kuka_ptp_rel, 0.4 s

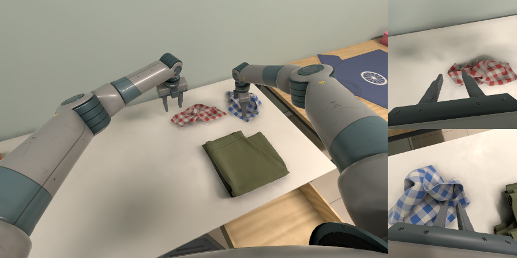R joints 77 24 -112 43 -91 70 -55, 752 -379 821, -4 -24 -97, -98 18 0, 25. L joints 70 3 -76 56 57 -85 65, 763 4 906, 16 4 -99, 25 -97 0, 60. Torso joints 809. Base. Head -8 52. Camera 132 -12 1527, 61 -9 -79, -14 -99 0

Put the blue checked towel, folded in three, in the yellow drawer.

R: PTP_REL {A1 0.16, A2 0.35, A3 -0.11, A4 0.90, A5 -0.25, A6 -0.22, A7 0.62}
R: GRIP(28.2)
